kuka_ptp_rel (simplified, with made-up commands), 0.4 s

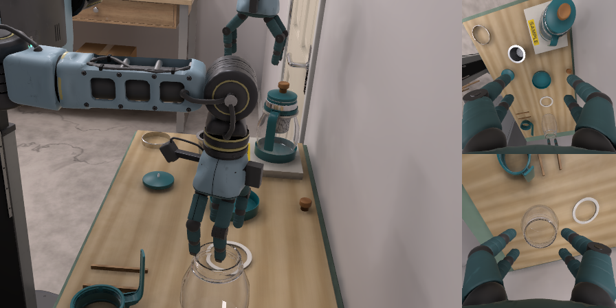R joints 91 32 -90 50 91 -92 -72, 617 -289 1035, -1 1 -100, 0 100 1, 67, tips 19 -42 131, 19 41 131, -19 41 131, -19 -41 131. L joints 117 31 -103 78 -68 96 47, 531 160 1172, 0 0 -100, 100 3 0, 85, tips 19 50 131, 19 -50 131, -19 -50 131, -19 51 131. Torso joints 756. Base. Camera 791 -871 1474, -24 86 -46, 95 31 7

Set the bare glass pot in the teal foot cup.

R: PTP_REL {A1 -0.03, A2 -0.03, A3 0.07, A4 -0.28, A5 -0.06, A6 -0.04, A7 -0.24}
R: GRIP(67.7)
L: PTP_REL {A1 -0.04, A2 -0.05, A3 0.00, A4 -0.11, A5 -0.01, A6 0.01, A7 -0.06}
L: GRIP(85.1)
